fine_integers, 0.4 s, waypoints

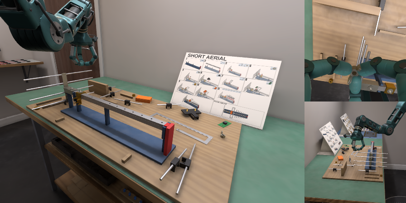R 478 303 187, 1 1 -100, -31 -95 -1, 9, tips 0 -15 136, 11 6 136, -10 6 136. Base. Camera 64 -362 315, 78 50 -38, 56 -83 5
47822,30321,18730,-30926,4984,-133,942,0,-1475,13614,1091,630,13586,-1012,584,13563,0,0,0

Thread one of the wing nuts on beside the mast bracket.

41655,22111,18480,-31412,634,107,0,0,-891,13238,688,28,13187,-800,277,13355,-1,0,2
